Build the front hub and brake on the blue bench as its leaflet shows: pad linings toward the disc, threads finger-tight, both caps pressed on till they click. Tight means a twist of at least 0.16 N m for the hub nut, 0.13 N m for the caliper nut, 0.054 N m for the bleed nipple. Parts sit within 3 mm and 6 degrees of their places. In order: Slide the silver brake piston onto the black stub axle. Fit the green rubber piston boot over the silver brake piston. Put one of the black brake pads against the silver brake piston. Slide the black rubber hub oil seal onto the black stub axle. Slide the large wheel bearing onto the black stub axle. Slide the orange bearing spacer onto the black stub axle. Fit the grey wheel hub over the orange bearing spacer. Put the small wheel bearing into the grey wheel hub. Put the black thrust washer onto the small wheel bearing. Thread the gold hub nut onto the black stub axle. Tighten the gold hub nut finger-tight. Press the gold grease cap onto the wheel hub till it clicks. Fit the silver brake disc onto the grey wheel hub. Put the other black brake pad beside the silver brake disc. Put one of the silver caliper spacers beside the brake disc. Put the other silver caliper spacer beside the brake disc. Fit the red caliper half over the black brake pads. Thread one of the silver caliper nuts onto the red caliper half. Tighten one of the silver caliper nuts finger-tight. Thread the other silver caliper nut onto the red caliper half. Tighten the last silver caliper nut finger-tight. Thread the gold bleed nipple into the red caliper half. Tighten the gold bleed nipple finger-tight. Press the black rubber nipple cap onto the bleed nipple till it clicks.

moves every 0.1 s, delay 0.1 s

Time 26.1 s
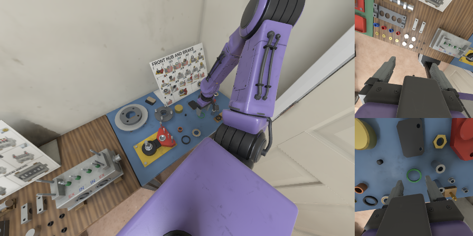C556 R546656366500600500581500559060e555524334 L364574220500600500570500572094e446504211 E454556

R500520500
R500522500
R500519500
R501515500
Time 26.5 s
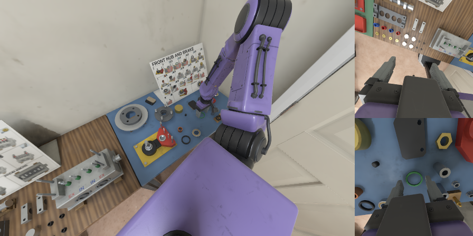C556 R546663366500600499581500559060e554529338 L364574220500600500570500572094e446504211 E454556

R500508500
hold
hold
hold
R500500500500500500460
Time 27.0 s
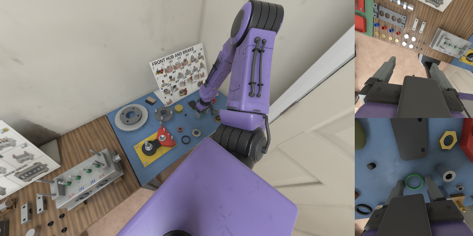C556 R546665366500600500581500559060e553531339 L364574220500600500570500572094e446504211 E454556

R500500500500500500460
R500500500500500500460
R500500499500500500490
R499495499500500500490
R498485498500500500490
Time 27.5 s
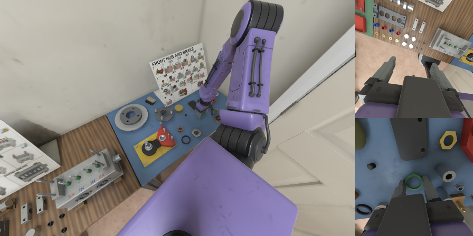C556 R546665366500600500581500559047e553531339 L364574220500600500570500572094e446504211 E454556

R489476492
R476471481
R463471472
R454473466
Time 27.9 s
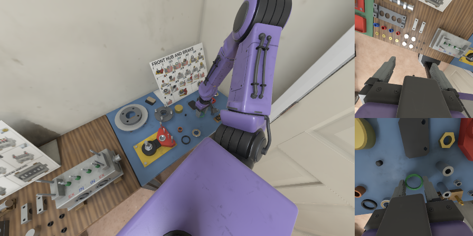C556 R541658362500600500581500559047e549523333 L364574220500600500570500572094e446504211 E454556

R451477463
R449479462e469479473
R449480461
R449480461
